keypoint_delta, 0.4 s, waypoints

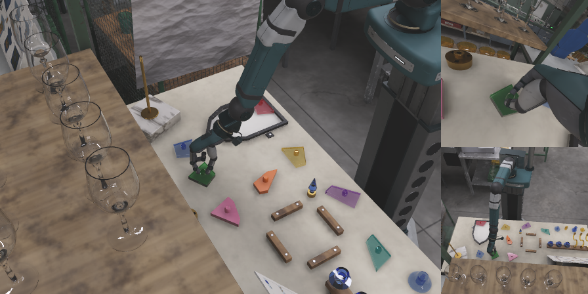R -69 1120 958, -2 95 -30, -100 -1 5, 5, tips 16 32 124, 16 60 125, 7 44 65. Camera 1151, -1 73 69, 100 1 0

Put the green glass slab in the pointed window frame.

R499493459495511586509512569t500508498i501493498m500501499
